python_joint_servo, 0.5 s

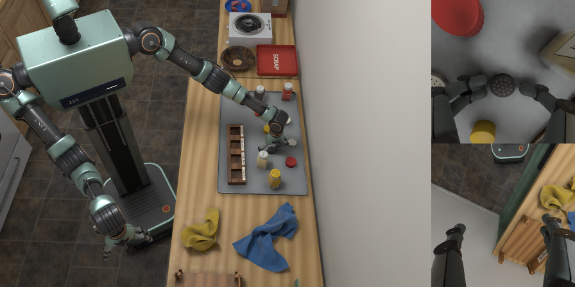R joints 46 -17 67 -13 -114 -83, 613 -99 1140, 0 0 -100, 0 100 0, 126, tips 0 -75 146, 12 74 147, -12 74 147. L joints 19 42 34 44 -67 46, 390 639 868, 0 -1 -100, -13 -99 1, 48, tips 0 33 130, 12 -32 131, -12 -32 131. Torso joints 916. Base. Camera 1083 -6 2309, -49 25 -83, 47 89 -1
right.servo_j([0.807, -0.294, 1.169, -0.222, -1.988, -1.447])
right.gripper.move(0.126)
right.move_thumb(0.000, -0.075, 0.146)
right.move_index(0.012, 0.074, 0.147)
right.move_middle(-0.012, 0.074, 0.147)
left.servo_j([0.335, 0.733, 0.592, 0.762, -1.164, 0.794])
left.gripper.move(0.048)
left.move_thumb(0.000, 0.033, 0.130)
left.move_index(0.012, -0.032, 0.131)
left.move_middle(-0.012, -0.032, 0.131)
torso.move(0.916)
base.move(0.000, 0.000, 0.000)

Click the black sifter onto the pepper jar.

right.servo_j([0.807, -0.294, 1.168, -0.221, -1.988, -1.447])
left.servo_j([0.336, 0.732, 0.592, 0.762, -1.164, 0.795])
left.gripper.move(0.035)
left.move_thumb(0.000, 0.025, 0.130)
left.move_index(0.012, -0.025, 0.131)
left.move_middle(-0.012, -0.024, 0.131)
